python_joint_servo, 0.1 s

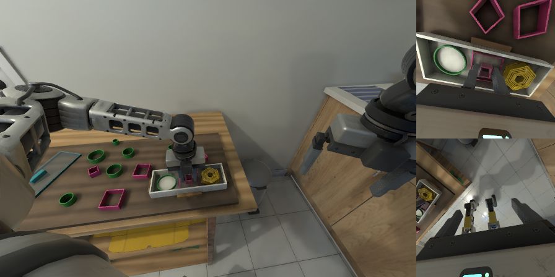R joints 97 40 -81 114 -79 100 -104, 378 -129 1039, 0 0 -100, 0 -100 0, 110. L joints 82 55 -102 116 77 -75 95, 374 218 845, 0 0 -100, 52 -85 0, 31. Torso joints 410. Base. Camera 117 34 1291, 69 30 -66, 40 -92 0
right.servo_j([1.695, 0.700, -1.421, 1.997, -1.387, 1.739, -1.821])
right.gripper.move(0.110)
left.servo_j([1.424, 0.968, -1.786, 2.031, 1.344, -1.314, 1.651])
left.gripper.move(0.031)
torso.move(0.410)
base.move(0.000, 0.000, 0.000)

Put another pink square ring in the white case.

left.servo_j([1.436, 0.973, -1.778, 2.040, 1.357, -1.328, 1.651])
left.gripper.move(0.038)
